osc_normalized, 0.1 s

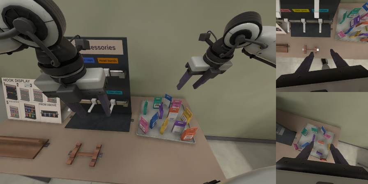R 433 -373 321, 40 -10 -91, -23 -97 0, 73. L 394 49 324, 17 -3 -99, -21 -98 0, 74. Base. Head -18 38. Camera 152 -27 577, 75 -24 -62, -31 -95 0

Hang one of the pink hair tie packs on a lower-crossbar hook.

[0.002, 0.013, -0.015, 0.006, 0.020, -0.021, -0.13, -0.003, -0.009, -0.006, -0.004, -0.013, -0.021, -0.15, 0.000, 0.000, 0.000, 0.000, 0.000]
